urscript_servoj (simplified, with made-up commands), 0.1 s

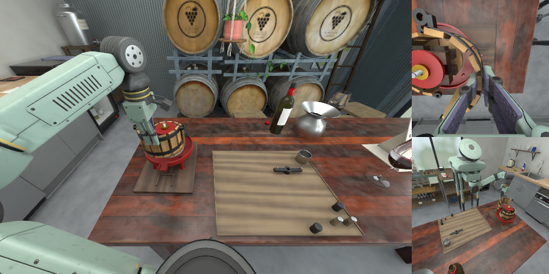R joints -85 111 64 107 61 107 61, 592 179 251, 0 0 -100, -100 3 0, 9. Torso joints 614. Base. Head 0 40. Camera 241 0 553, 77 0 -64, 0 -100 0
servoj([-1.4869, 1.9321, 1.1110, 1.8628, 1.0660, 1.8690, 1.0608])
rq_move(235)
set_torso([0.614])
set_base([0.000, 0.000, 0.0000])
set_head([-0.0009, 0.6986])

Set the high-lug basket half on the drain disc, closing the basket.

servoj([-1.4320, 1.9159, 1.1700, 1.8326, 1.1137, 1.8380, 1.0655])
rq_move(255)
